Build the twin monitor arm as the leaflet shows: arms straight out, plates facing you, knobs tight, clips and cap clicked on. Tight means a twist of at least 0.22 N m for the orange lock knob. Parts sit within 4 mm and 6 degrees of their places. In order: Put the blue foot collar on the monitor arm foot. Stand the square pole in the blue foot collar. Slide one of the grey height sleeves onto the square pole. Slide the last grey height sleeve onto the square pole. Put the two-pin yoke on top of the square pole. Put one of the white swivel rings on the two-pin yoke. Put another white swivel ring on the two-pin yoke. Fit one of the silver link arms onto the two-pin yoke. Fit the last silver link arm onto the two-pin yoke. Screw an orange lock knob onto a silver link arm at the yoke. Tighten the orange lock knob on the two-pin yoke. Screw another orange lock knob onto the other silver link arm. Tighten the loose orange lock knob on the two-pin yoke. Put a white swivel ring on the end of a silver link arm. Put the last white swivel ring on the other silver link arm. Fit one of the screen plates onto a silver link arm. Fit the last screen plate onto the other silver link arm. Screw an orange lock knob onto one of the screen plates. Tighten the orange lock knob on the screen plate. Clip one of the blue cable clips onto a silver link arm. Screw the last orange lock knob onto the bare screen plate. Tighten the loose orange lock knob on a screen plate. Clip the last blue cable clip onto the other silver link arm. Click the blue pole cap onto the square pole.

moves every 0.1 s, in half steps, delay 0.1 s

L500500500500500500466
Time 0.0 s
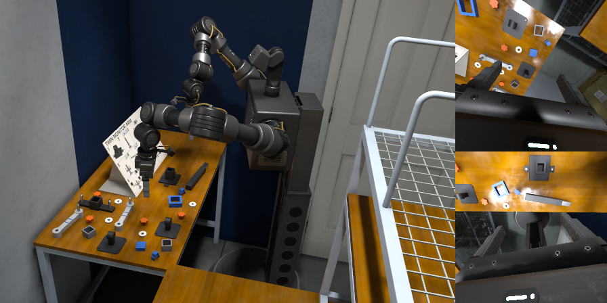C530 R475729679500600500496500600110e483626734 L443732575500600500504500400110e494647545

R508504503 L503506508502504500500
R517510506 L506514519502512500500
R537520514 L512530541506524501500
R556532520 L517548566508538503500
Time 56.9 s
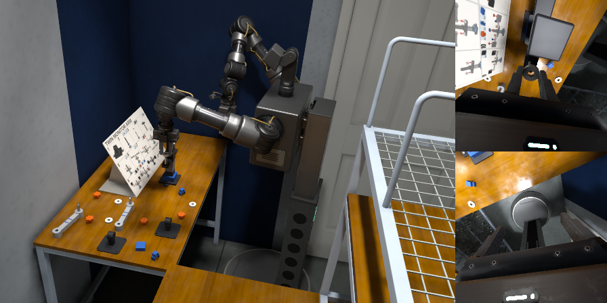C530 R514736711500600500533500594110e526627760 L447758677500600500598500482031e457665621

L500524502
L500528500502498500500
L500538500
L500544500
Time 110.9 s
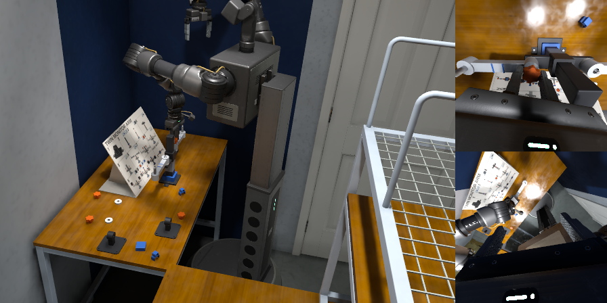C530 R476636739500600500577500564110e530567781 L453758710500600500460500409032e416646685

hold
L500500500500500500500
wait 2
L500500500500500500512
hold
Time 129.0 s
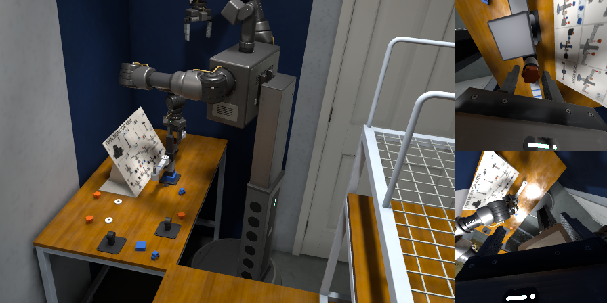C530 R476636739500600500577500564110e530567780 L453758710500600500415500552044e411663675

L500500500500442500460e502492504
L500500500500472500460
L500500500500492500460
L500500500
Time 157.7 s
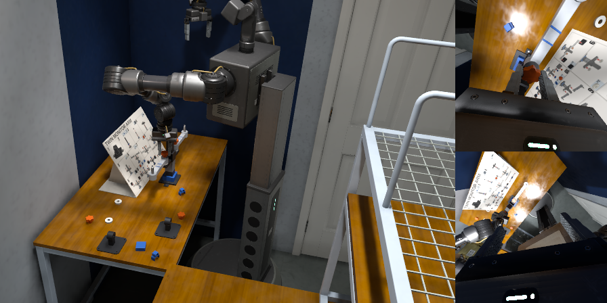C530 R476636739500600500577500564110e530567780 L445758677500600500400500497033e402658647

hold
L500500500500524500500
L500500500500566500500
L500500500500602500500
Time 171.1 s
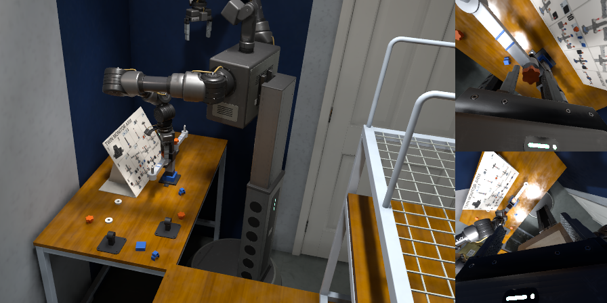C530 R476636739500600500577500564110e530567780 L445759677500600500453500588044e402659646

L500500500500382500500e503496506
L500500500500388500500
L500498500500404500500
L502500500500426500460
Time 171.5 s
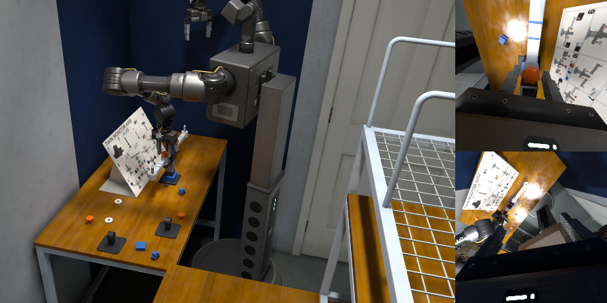C530 R476636739500600500577500564110e530567780 L445759677500600500405500530044e402659647

L502500500500456500460
L500500500500482500460
L500500500500498500467
L500500500500508500500
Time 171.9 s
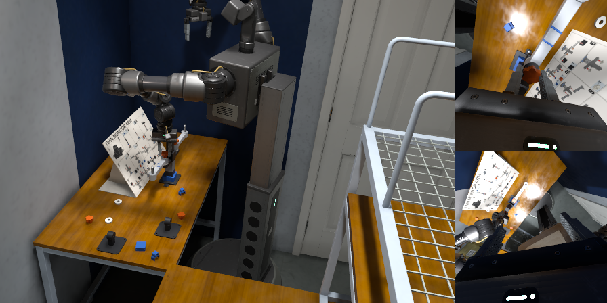C530 R476636739500600500577500564110e530567780 L445759677500600500400500496033e402659647

L500500500500544500500
L500500500500582500500
L500500500500606500500e500498500
L500500500500612500500
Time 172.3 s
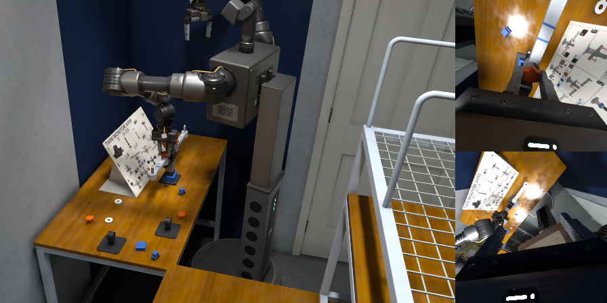C530 R476636739500600500577500564110e530567780 L445759677500600500402500522032e402659646

L500500500500614500500
L500500500500616500500
L500500500500616500500e500500500
L500500500500616500500
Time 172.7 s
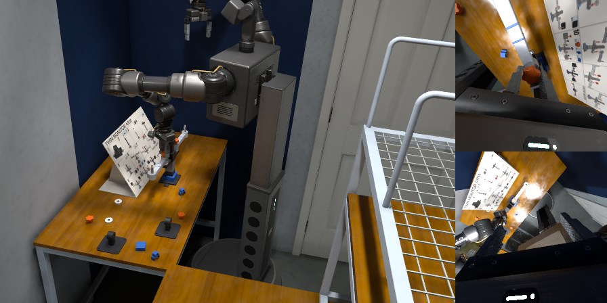C530 R476636739500600500577500564110e530567781 L445759677500600500436500577032e402660646

L500500500500616500500
L500500500500614500500
L500500500500614500500e502498502
L502500500500616500500
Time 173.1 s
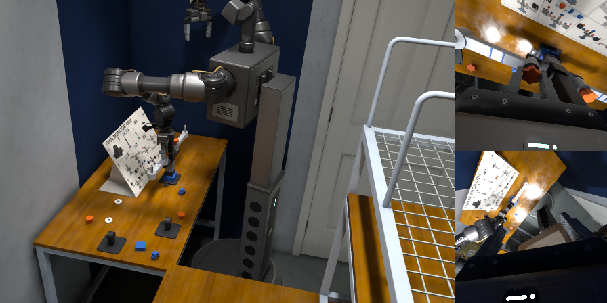C530 R476636739500600500577500564110e530567780 L445759677500600500517500598032e402660646

L502500500500616500500
L502500500500616500500
L500500500500614500500e502498502
L500500500500614500500
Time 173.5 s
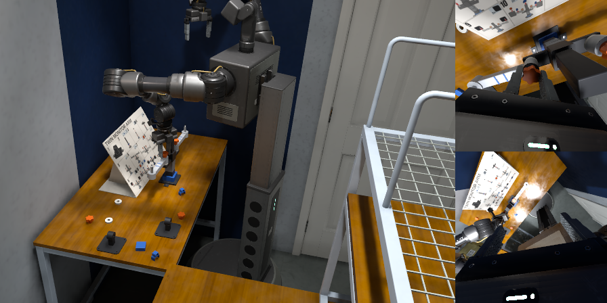C530 R475636739500600500577500564110e530567781 L445759677500600500581500559032e402660646

L500500500500614500500
L502500500500614500500
L502500500500616500500
L502500500500616500500e502500504
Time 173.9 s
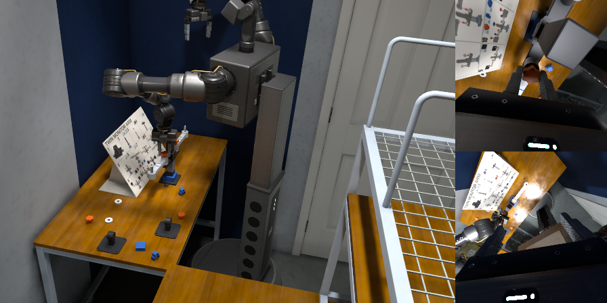C530 R476636739500600500577500564110e530567781 L445759677500600500599500487032e402660646

L500500500500614500500
L500500500500608500500
L500500500500572500500
L502500500500534500500
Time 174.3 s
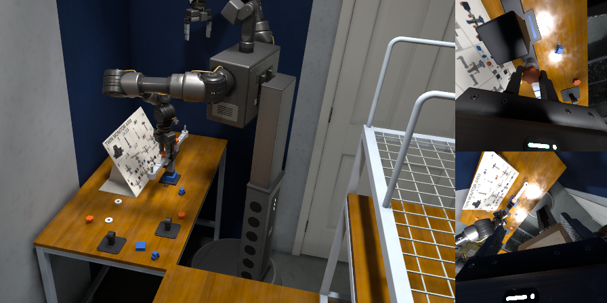C530 R476636739500600500577500564110e530567781 L445759677500600500563500423032e402661645

hold
hold
hold
L500500502500524500500
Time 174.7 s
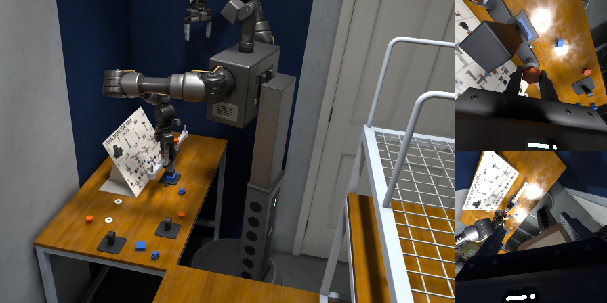C530 R475636739500600500577500564110e530567781 L445759677500600500551500414032e402661645

L500500502500550500500
L500500500500564500500e500496502
L500500500500564500500
L500500500500564500500
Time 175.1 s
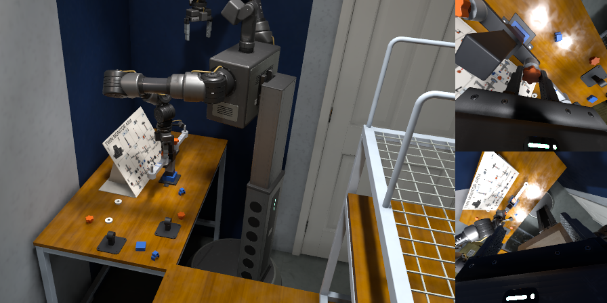C530 R476636739500600500577500564110e530567781 L445759677500600500528500404032e402661645

L500500500500558500500
L502500500500540500500
L502500500
hold
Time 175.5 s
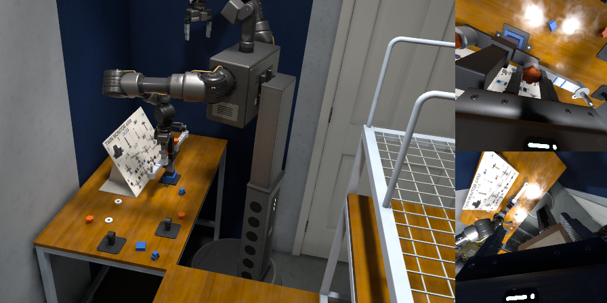C530 R475636739500600500577500564110e530567781 L445759677500600500492500400032e402661645

hold
L502500500500502500510
hold
hold
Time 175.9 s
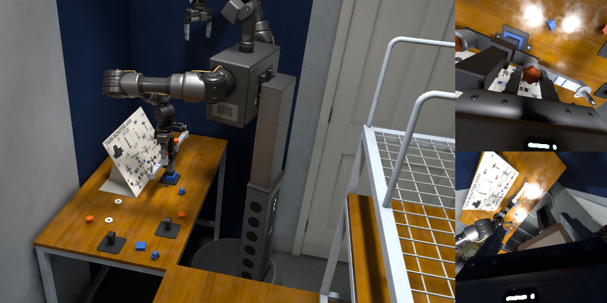C530 R475636739500600500577500564110e530567781 L445759677500600500490500400042e402661645

hold
L500498500
L500484500
L498468498500500500506
L495442493500496500500
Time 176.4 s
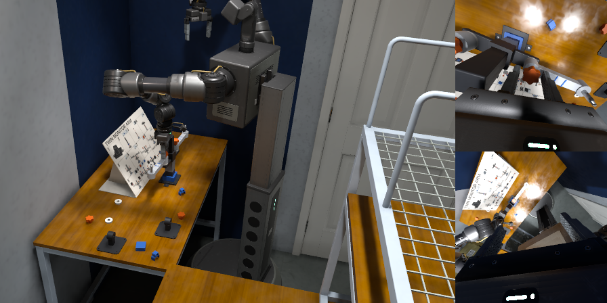C530 R476636739500600500577500564110e530567781 L445758677500600500490500401042e402660646

L486428480500486500500
L465438452500464500500e495430417
L442466421500444500500e500454367
L426490402500430500500
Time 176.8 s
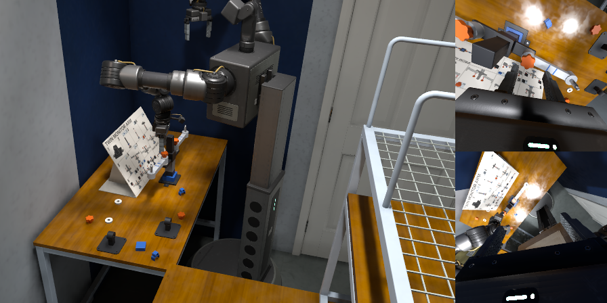C530 R476636739500600500577500564110e530567781 L443748675500600500495500400048e401649639

L421506395500428500500
L421516395500428500500
L424528398500428500500e549536340
L428540402500430500500e552540365
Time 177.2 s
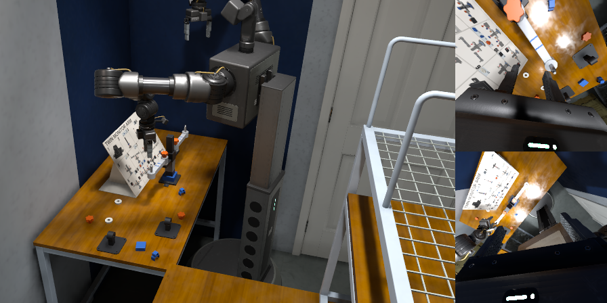C530 R475636739500600500577500564110e530567781 L427746654500600500545500411048e405647606

L428550404500430500500
L431562408500434502500
L435574415500438502500
L438584419498444502500e533550453
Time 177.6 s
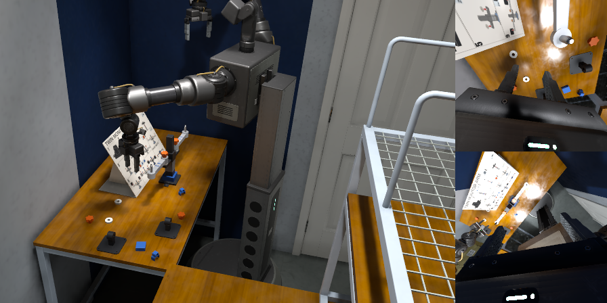C530 R476636739500600500577500564110e530567781 L414756635500600501581500441048e416654583

L440588423500446500500e523550474
L443592426500446500500
L443592430500448502500
L449590434500452502500
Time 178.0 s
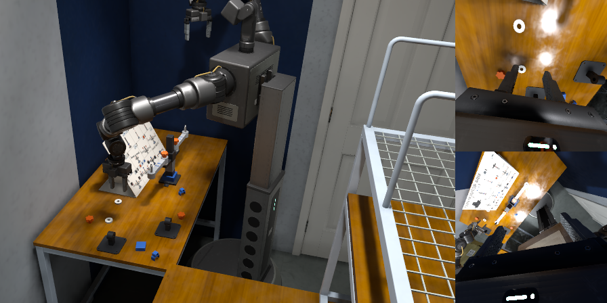C530 R476636739500600500577500564110e530567781 L402773619501600500597499475048e420663577

L456584445500460502500
L473568467500474502500
L487550487
L498526502
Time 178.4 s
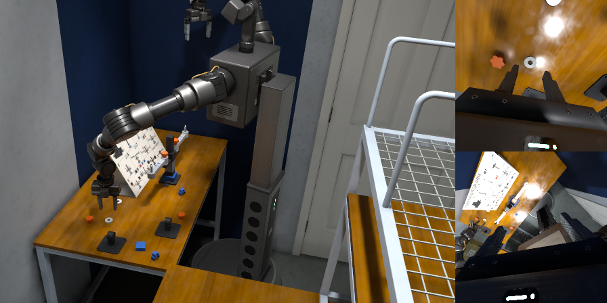C530 R475636739500600500577500564110e530567781 L394789608500600500600500503048e420672579

hold
hold
hold
hold
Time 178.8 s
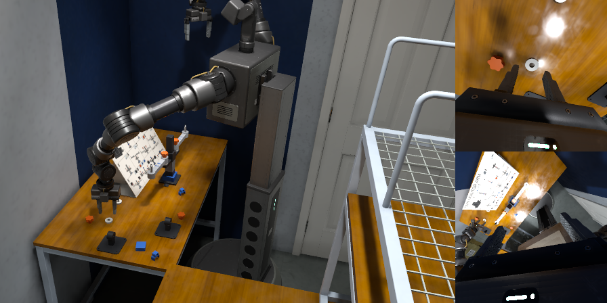C530 R476636739500600500577500564110e530567781 L393792608500600500600500503048e420674581

L500510500
L500522500
L502540500
L502550500502498500500
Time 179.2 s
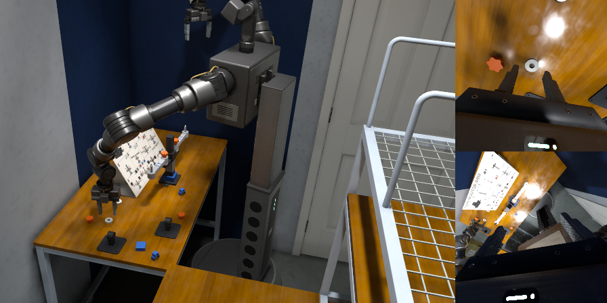C530 R476636739500600500577500564110e530567781 L393794608500600500600500503048e420675581

L502546498
L500532500500500500460
L500516500500500500460
L502506502500500500460
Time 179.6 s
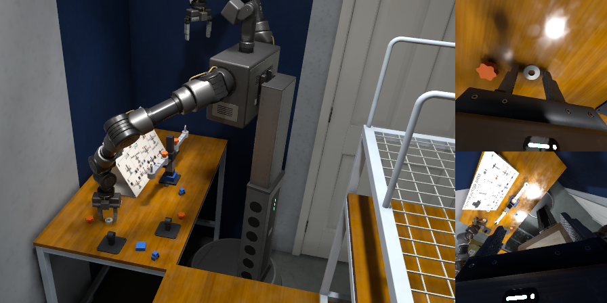C530 R475636739500600500577500564110e530567781 L394802608500600500600500504048e419681585

L502500500500500500467
L500498500
L500484500
L500464500
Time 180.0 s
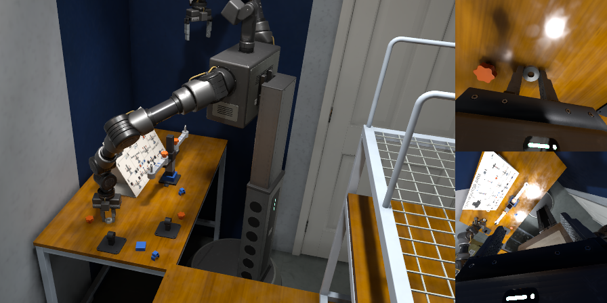C530 R476636739500600500577500564110e530567781 L394803608500600500600500504031e419681585

L500434502
L503414510
L506404535e500442478
L513406566e492450495
